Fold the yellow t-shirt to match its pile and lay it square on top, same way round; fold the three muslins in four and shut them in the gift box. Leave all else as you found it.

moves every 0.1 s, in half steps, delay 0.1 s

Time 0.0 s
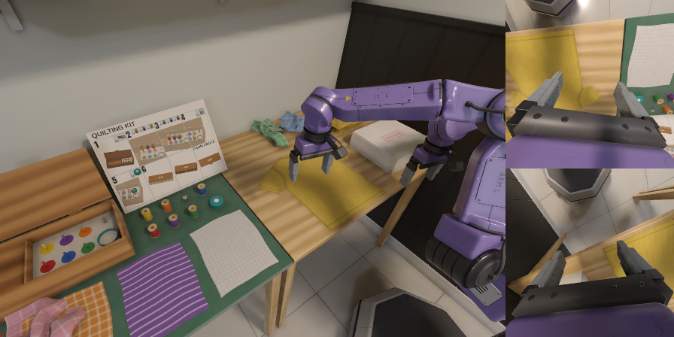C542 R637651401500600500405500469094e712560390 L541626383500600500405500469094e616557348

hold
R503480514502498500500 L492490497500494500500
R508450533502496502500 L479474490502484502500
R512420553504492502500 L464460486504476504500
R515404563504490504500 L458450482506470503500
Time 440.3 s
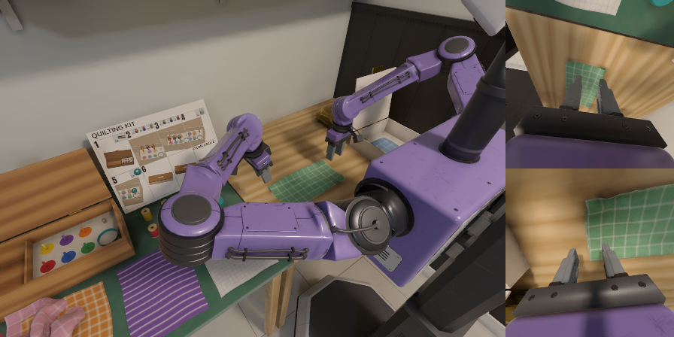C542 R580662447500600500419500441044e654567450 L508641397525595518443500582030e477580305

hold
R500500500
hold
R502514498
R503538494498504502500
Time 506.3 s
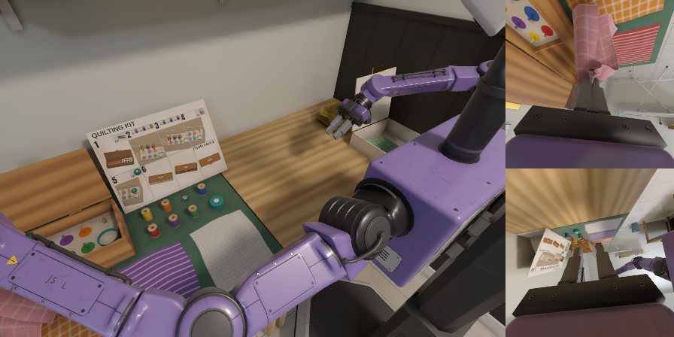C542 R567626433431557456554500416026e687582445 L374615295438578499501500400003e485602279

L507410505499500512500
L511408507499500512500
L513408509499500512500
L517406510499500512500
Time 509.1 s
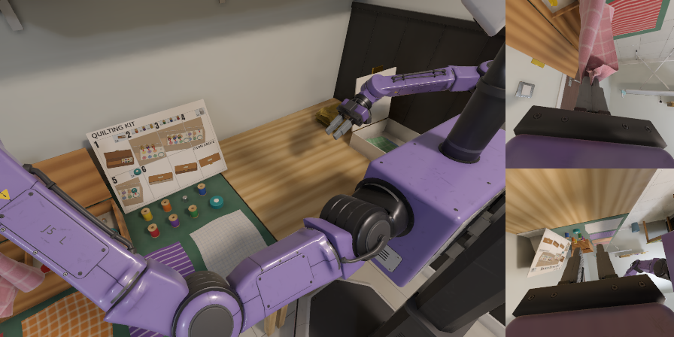C542 R567626433431557456554500416026e687582445 L382577301426567500500500400003e484595281

hold
hold
hold
hold
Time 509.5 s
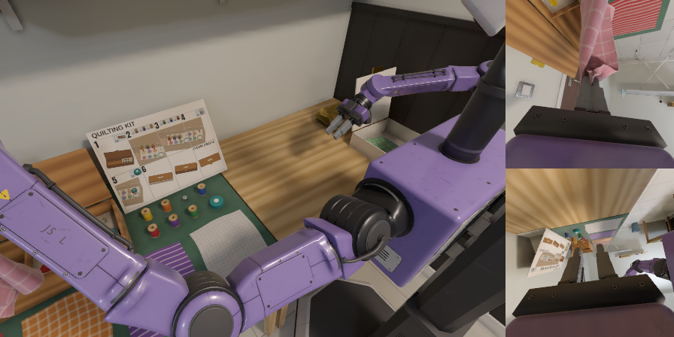C542 R567626433431557456554500416026e687582445 L382577301426567500500500400003e484595281

hold
hold
hold
hold
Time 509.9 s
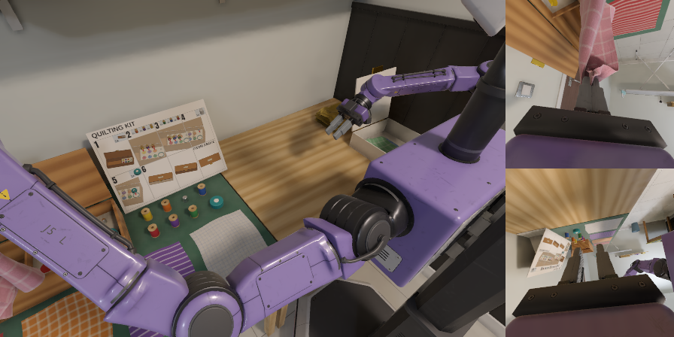C542 R567626433431557456554500416026e687582445 L382577301426567500500500400003e484595281

hold
hold
hold
hold
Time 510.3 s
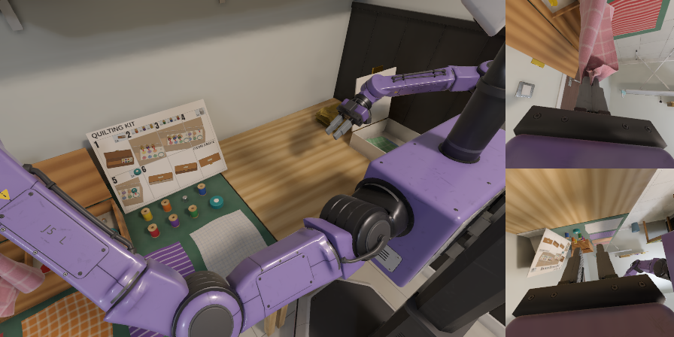C542 R567626433431557456554500416026e687582445 L382577301426567500500500400003e484595281

hold
hold
hold
hold
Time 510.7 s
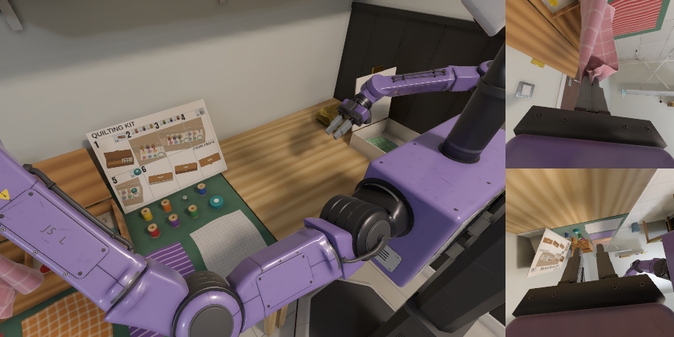C542 R567626433431557456554500416026e687582445 L382577301426567500500500400003e484595281

hold
hold
hold
R500500500498498502500 L530488521500504500500
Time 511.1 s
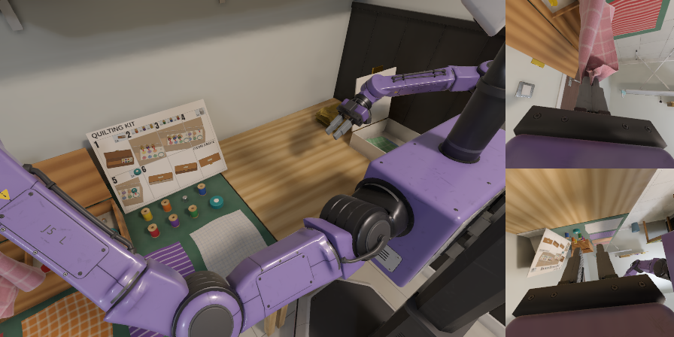C542 R567626433431557456554500416026e687582445 L382577301426567500500500400003e484595281

L561478542500506498500
R500500498496498504500 L587470559500510498500
R500498500496500504500 L595472564500512496500
R498498498497500506500 L595476564500514496500
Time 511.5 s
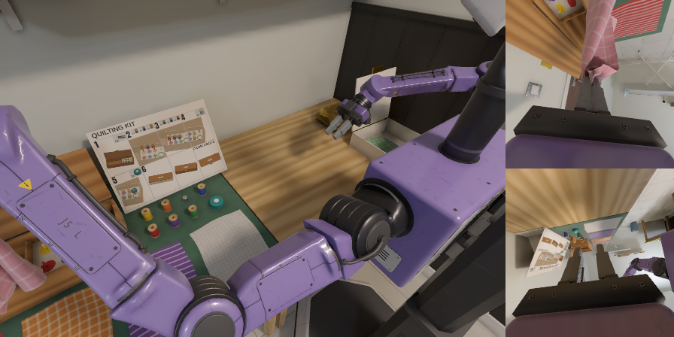C542 R567626433431556454555500416026e687583445 L391574306426567502497500400003e484597280

R498498498497500506500 L593484564499514494500
R498500498 L589488563499516492500
R498500498496500504500 L589490563499518492500
R498500500496500504500 L587492563499518492500
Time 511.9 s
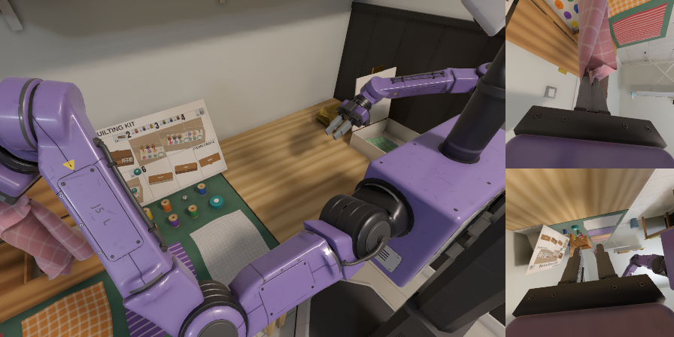C542 R567626432429553453555500416026e688584445 L407571318428569509488500401003e485599279

R498500500497500506500 L587492563499518492500
R498500498497500506500 L585494561499518492500
R498500498497500506500 L583494560499520492500
R498498498496500504500 L581496560497520492500
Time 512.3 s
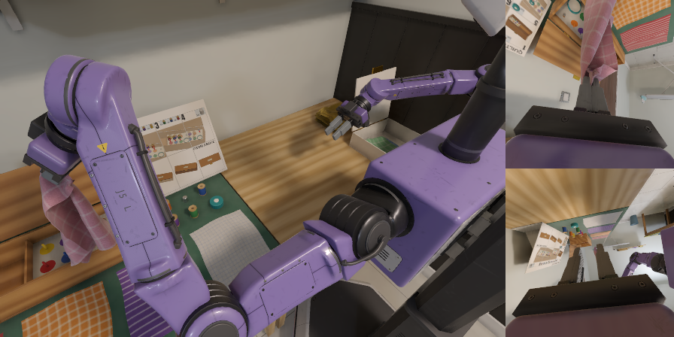C542 R567626432428550453555500416026e688585445 L419570326432571514479500402003e485599279

R498498498496500504500 L579496560497520492500
R498498498496500504500 L577496558497522492500
R498500498497498506500 L576496556497524492500
L574498554497526492500
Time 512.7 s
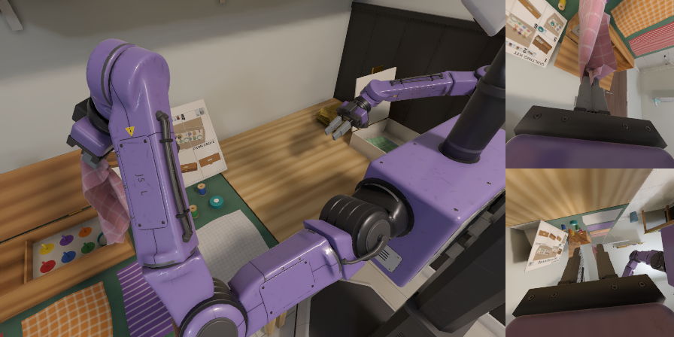C542 R566626432426547451555500417026e688586445 L432570336437574522467499406003e485597279

R498500498496498504500 L574498554497526492500
R498500498496500504500 L572498555497526492500
R498500498496500504500 L570498553495526492500
R498498500497500506500 L568498553495526492500
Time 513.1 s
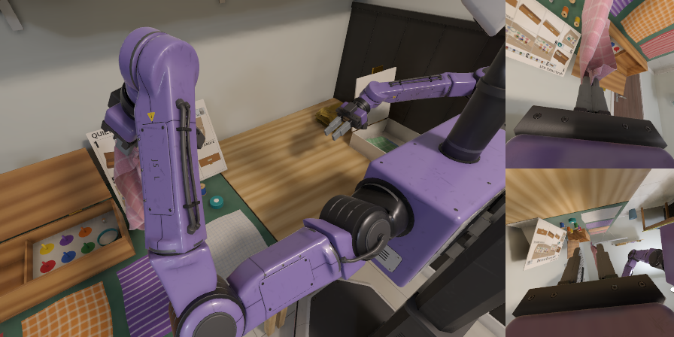C542 R566626432426544450556500417026e688587445 L442569344442577528456499410003e484595280

R500498500497500506500 L568496553495526494500
R500498500497500506500 L568498551497526494500
R500500498496500504500 L568498551497526494500
R498500498496500504500 L566498549497526492500
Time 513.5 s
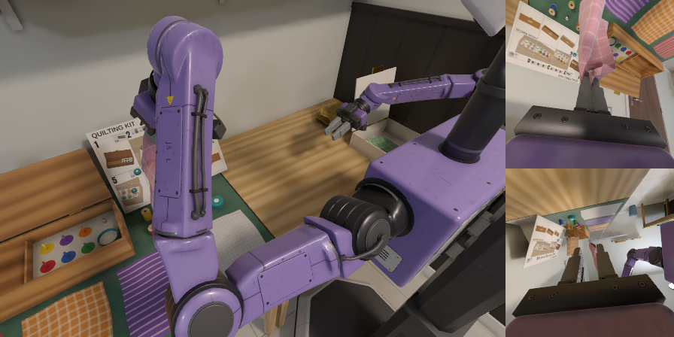C542 R566626432424541449556500417026e689588445 L453569352449579533444499417003e484591281

R498500498496500504500 L566498549497526492500
R498500498496500504500 L566498549497526492500
R498498498497500506500 L566498549497528494500
R498498498497500506500 L566498549495528494500
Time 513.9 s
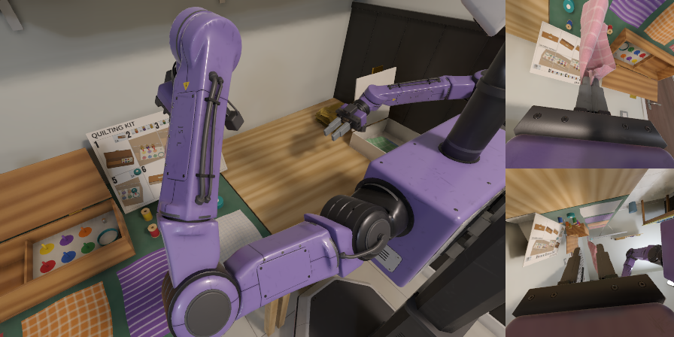C542 R565626431423538448556500417026e689589445 L463569360457582538433500426003e483588283

R498498498497500506500 L563498548493528495500
R498500498496498504500 L563500548493528495500
R498500500496498504500 L561500548491528495500e493472527
R498500500496498504500 L561500546491528495500
